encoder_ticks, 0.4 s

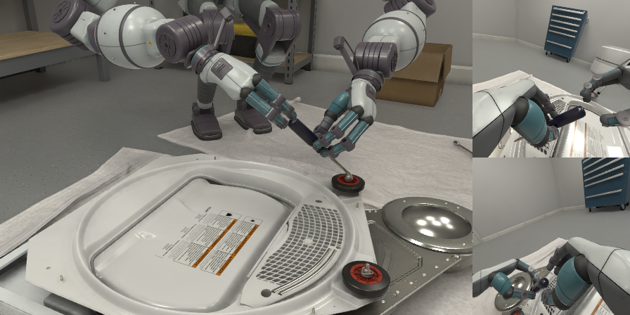R joints 55 40 -24 107 49 -37 48, 785 -150 327, 11 72 -68, 99 -12 3, 44, tips 22 26 153, 34 90 155, 9 90 154. L joints 81 32 -63 92 41 -28 63, 809 -62 257, -7 -71 -71, -100 9 1, 17, tips 21 -37 153, 34 -73 154, 8 -75 154. Torso joints 15. Camera 1542 -504 600, -86 30 -41, 33 94 0
2670,2508,1770,3270,2607,1631,2595,44,22,26,153,34,90,155,9,90,154,2970,2418,1335,3097,2514,1732,2770,17,21,-37,153,34,-73,154,8,-75,154,15

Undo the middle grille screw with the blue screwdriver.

2662,2473,1768,3253,2568,1653,2599,35,22,31,153,34,85,155,9,86,154,2971,2418,1335,3097,2515,1732,2770,2,25,-61,146,32,-62,151,8,-64,149,15
